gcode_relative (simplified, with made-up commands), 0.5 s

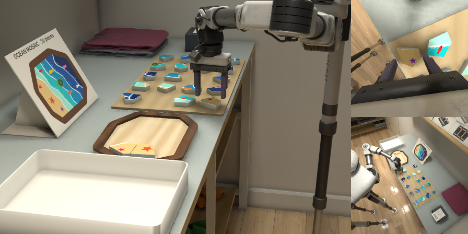R 546 -61 50, 0 0 -100, 84 -54 0, 68. Base. Camera 939 1526 626, -16 -91 -37, -98 18 -2

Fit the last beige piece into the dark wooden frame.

G91 G1 X-0.8 Y-2.7 Z-2.0
